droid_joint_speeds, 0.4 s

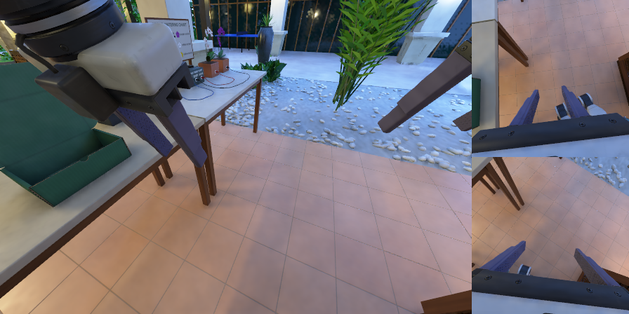R joints 119 57 -73 104 -77 109 41, 439 -278 273, 35 6 -93, 18 -98 0, 128. L joints 118 41 -66 124 -68 105 74, 343 129 239, 35 -9 -93, -26 -97 0, 59. Torso joints 200. Base. Head 8 40. Camera 154 11 399, 76 11 -64, 14 -99 0

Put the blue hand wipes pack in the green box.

[0.00, 0.00, 0.00, 0.00, 0.00, 0.00, 0.00, 0.00, 0.00, 0.00, 0.00, 0.00, 0.00, 0.00, 0.00, 0.54, 0.000, 0.258, 0.033, 0.652, 0.00, 0.00]
